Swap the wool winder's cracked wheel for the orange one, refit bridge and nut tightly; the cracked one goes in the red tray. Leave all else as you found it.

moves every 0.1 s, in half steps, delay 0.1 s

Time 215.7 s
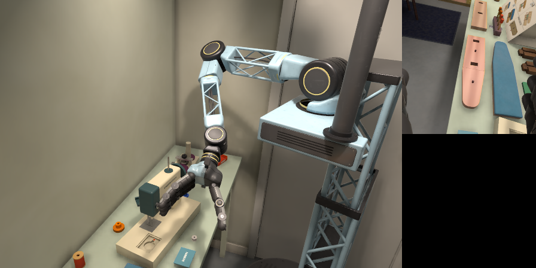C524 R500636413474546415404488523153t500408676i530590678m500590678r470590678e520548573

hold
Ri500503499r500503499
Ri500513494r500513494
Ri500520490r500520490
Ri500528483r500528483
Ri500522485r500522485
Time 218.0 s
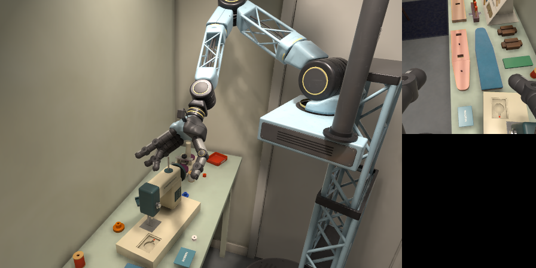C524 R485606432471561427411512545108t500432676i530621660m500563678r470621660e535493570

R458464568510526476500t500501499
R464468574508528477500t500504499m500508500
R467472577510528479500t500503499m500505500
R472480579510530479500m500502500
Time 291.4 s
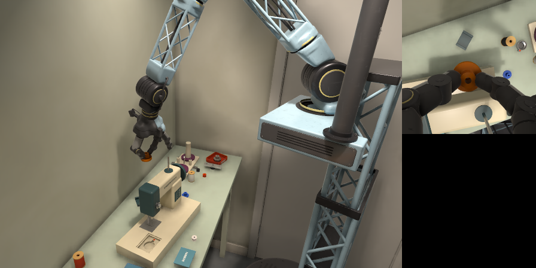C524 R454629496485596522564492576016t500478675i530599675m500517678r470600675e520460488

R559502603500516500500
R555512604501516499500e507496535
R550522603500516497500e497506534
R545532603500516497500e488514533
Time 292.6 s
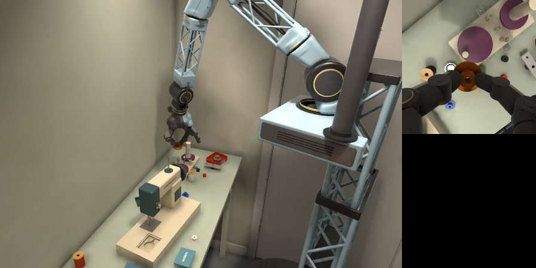C524 R480649556494597525585492551016t500478675i530599675m500517678r470600675e513472514

R516572592500514500500
R516572589500512500500
R516568586501510501500
R513556572501506501500
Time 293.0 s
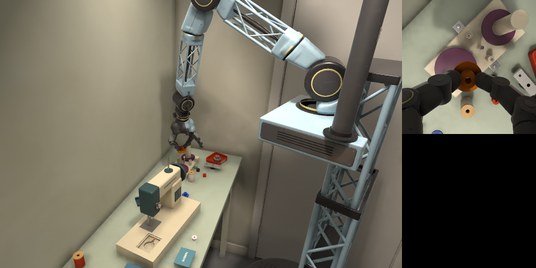C524 R483664574497597526590491543016t500478675i530599675m500517678r470600675e509486527

R509540551
R506522531
R502508513
hold
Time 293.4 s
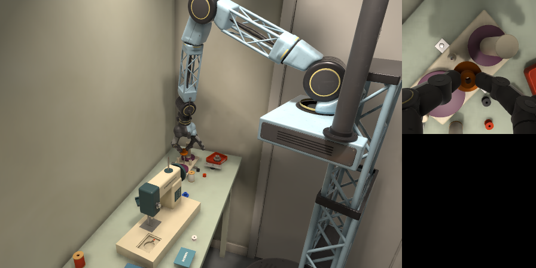C524 R485673586497597526591492540016t500478675i530599675m500517678r470600675e507496536

hold
hold
R501508496
R501518493
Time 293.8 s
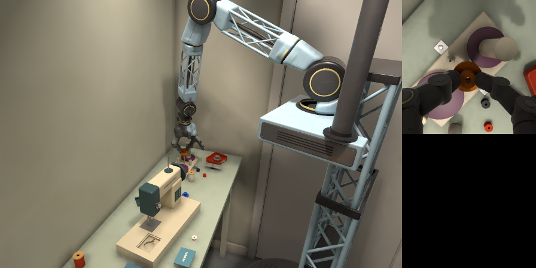C524 R485673586497596526591492540016t500478675i530599675m500517678r470600675e507496536

R501528493
R501530499
R501532501
R499532501
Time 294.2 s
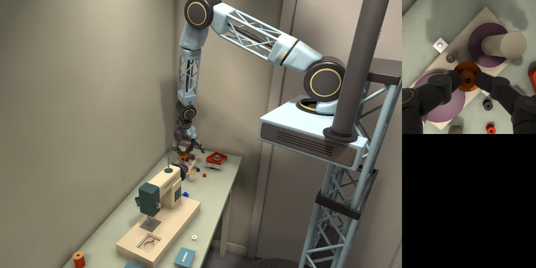C524 R485678585497596526591491540016t500478675i530599675m500517678r470600675e504500533

R499532499
R500532500
R500530500
R500526500t500509497i500499500m500488496
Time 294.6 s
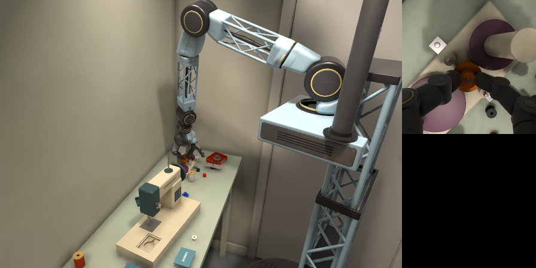C524 R485684585497596526591491540016t500478675i530599675m500517678r470600675e500507532

R500516500t500503499m500496499
Rt500499500i500501500m500500499
Ri500501500m500500499
Rt500499500m500500499
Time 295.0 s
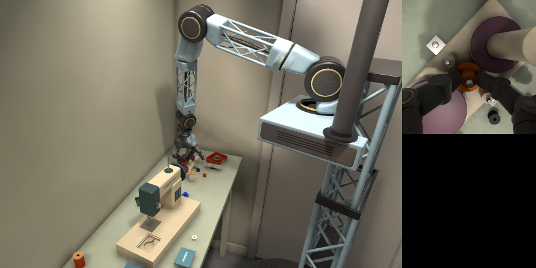C524 R485688585497596526591492540018t500478675i530599675m500519678r470600675e498511531

Rt500499500
Rt500497500m500502500
Rt500493500i500508495m500507500r500508495
Ri500514491m500507500r500514491
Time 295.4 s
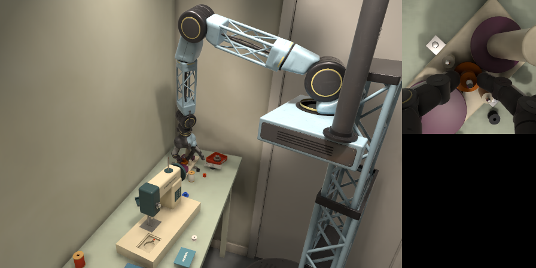C524 R485688585497596526591492540021t500476676i530599675m500520678r470600675e498511531

Rt500497500i500515491r500519487
Ri500515489
Ri500512490r500511491
Ri500509493r500507494
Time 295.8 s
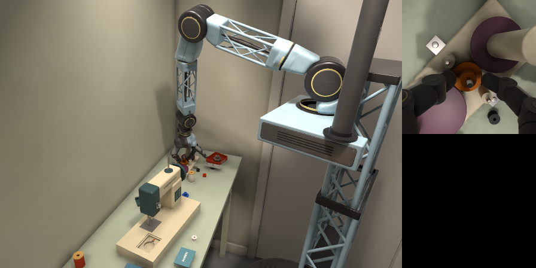C524 R485688585497596526591492540033t500471676i530615665m500526678r470617663e498511531

hold
Ri500503498
hold
R500496500
R500492500
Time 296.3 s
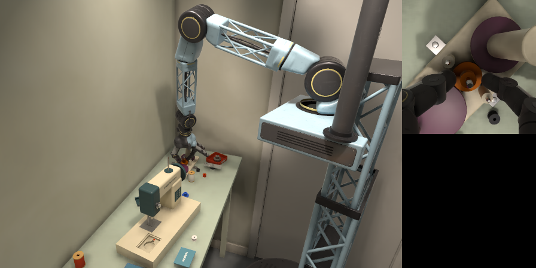C524 R485688585497596526591492540033t500471676i530625657m500527678r470624658e498511531

R500482500
R500472500i500501499
R500464500t500496500m500504500
R501460501t500493500m500508500
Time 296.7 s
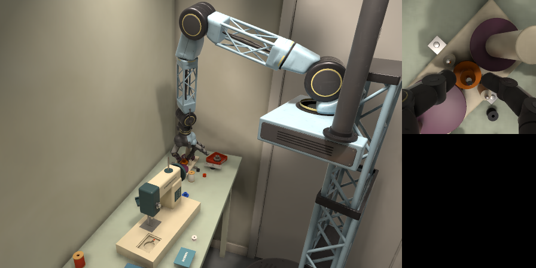C524 R485685585497596526591492541033t500471676i530624658m500527678r470624657e500508531

R508466500499502501500t500490500i500502498m500510500
R518474498499504501500t500488500m500511500
R530484496496510501500t500488500m500511500
R534490494494514503500t500487500m500512500
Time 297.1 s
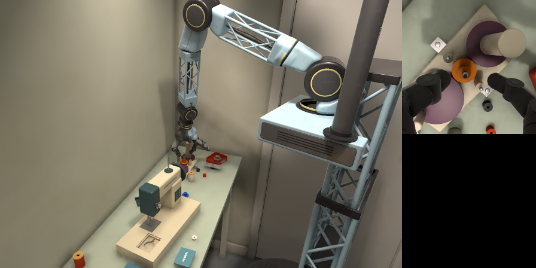C524 R487678585497596526592492539051t500462676i530623659m500537678r470624657e503501532

R538496498492518503500t500487500m500512500
R540500497492522503500t500487500m500512500
R540500497490522504500t500488500m500512500
R538500495490522504500t500488500m500512500
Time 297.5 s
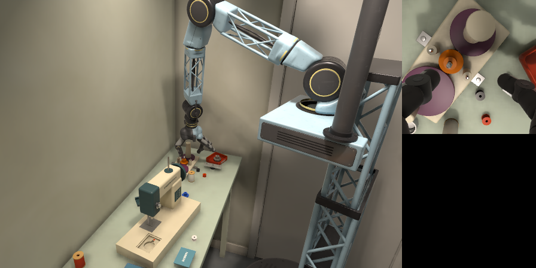C524 R494677584498598522596496528080t500448676i530623659m500551678r470624657e507498537

R540502497492522503500t500489500m500510500
R538502498492522503500
R538504495490520501500
R538502495490520502500
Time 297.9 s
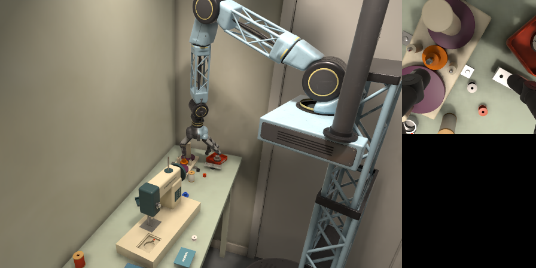C524 R502677583498599517599500513104t500435676i530623659m500563678r470624657e512496545

R538504495490522501500
R538504495492522503500
R538504495492522503500
R540504497492522500500
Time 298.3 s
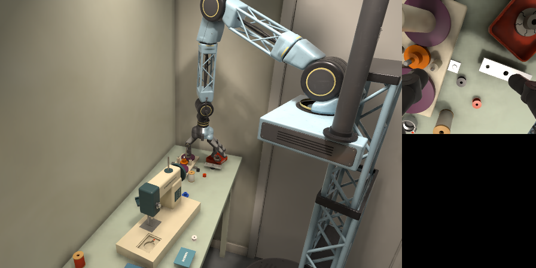C524 R509678582499599511600501498107t500434676i530623659m500564678r470624657e519494554

R540504497492522500500
R540506497492522500500
R537508494490520501500
R537512497492520500500
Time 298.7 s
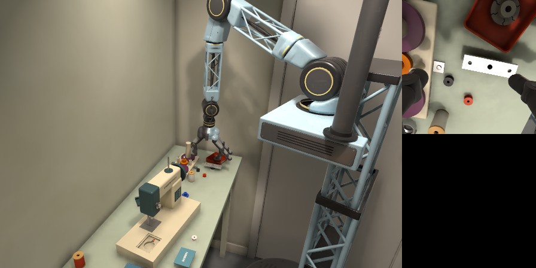C524 R517679581499600506598502482107t500434676i530623659m500564678r470624657e526494562

R534514497492518500500
R528518497494514500500
R521518498
R513518498
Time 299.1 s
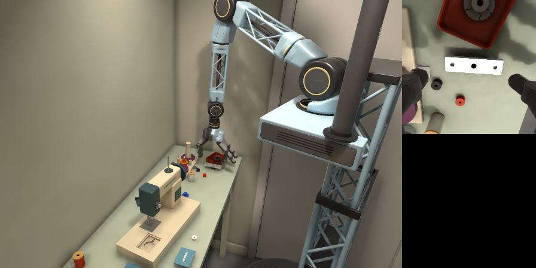C524 R524681580500600501595500470107t500434676i530623659m500564678r470624657e533496571

R504510499
hold
R500500500
hold
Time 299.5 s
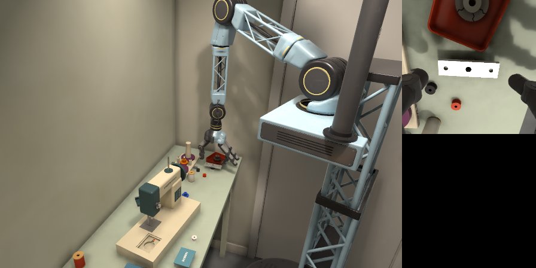C524 R525684580500600500595501470107t500434676i530623659m500564678r470624657e532499571

hold
hold
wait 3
R501510499
R501522499
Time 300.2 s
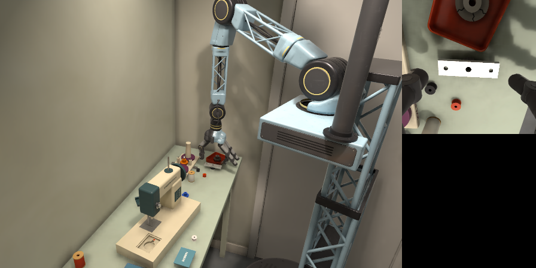C524 R525684580500600500595500470107t500434676i530623659m500564678r470624657e532499571

R499534499
R497536500t500504500i500502498m500498500
R500530500t500508500m500495500
R501522501t500511500m500492500
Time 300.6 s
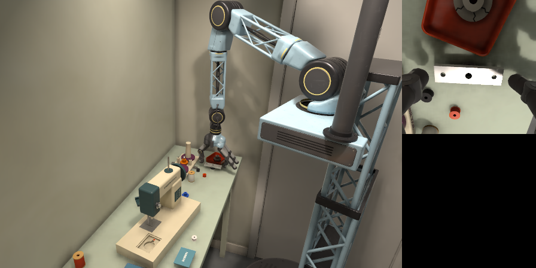C524 R525690579500600500595500470105t500435676i530623659m500563678r470624657e529504571

R500510500t500510500m500490500
Rt500499500i500502498m500497500
Rt500501500i500499500m500491500r500496504
Rt500507500i500496504m500484500r500493506
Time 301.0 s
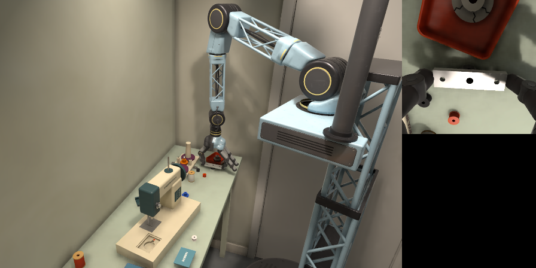C524 R525692579500600500595500470094t500441676i530622660m500558678r470624657e527507571

R500502500t500510500i500493506m500483499r500493506
Rt500515499i500493505m500482498r500492506
Ri500493505m500482498r500492506
R500502500i500493505r500492506
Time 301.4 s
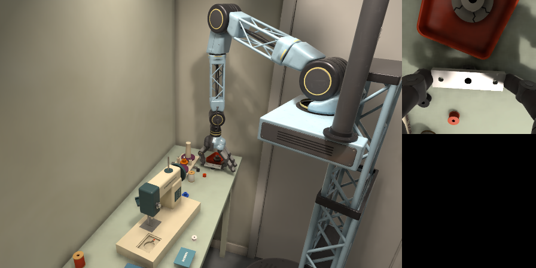C524 R525692579500600500595501470090t500441676i530613667m500555678r470615665e527507571

Ri500493505m500481499r500492505
R500502500t500513500r500493505
Ri500499501r500495503
Ri500501499r500496502
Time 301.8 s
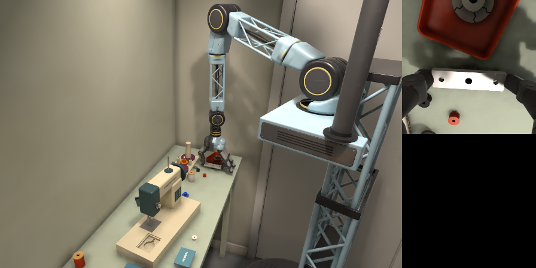C524 R525692579500600500595501470090t500442676i530606671m500555678r470607671e527507571

Rr500499500
R500494500r500498501
R500480500r500496502
R486464503
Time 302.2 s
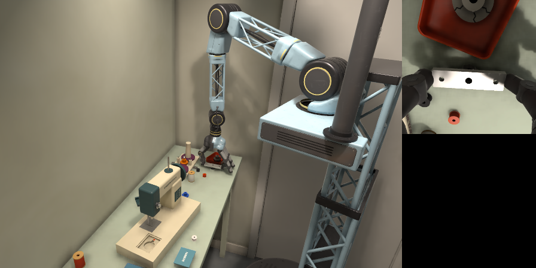C524 R525692579500600500595500470090t500442676i530603673m500555678r470603673e527507571

R462450505
R434446510r500497501
R411452513
R398460515r500497501e528486517
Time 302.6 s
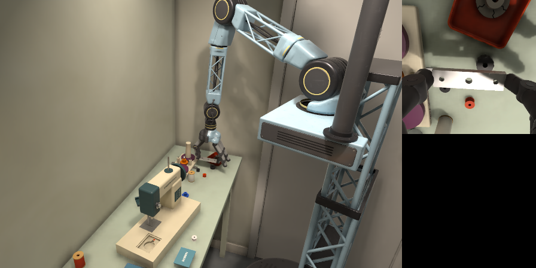C524 R516682581500600501595501470090t500442676i530603673m500555678r470598675e532499571

R393468515r500497501e516500513
R394476514e504512510
R397486514e494524509
R417500513e487528504
